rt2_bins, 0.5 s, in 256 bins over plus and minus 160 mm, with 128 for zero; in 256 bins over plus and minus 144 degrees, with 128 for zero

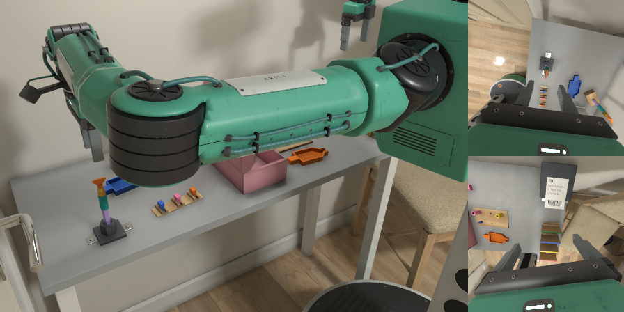R 435 -320 266, 0 0 -100, 0 -100 0, 110. L 522 539 226, 0 1 -100, 96 -26 0, 50. Base. Camera -179 882 667, 58 -62 -53, -73 -68 0

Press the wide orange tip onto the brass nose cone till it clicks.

1 128 128 128 128 128 128 0 128 128 128 128 128 128 139 128 128 128
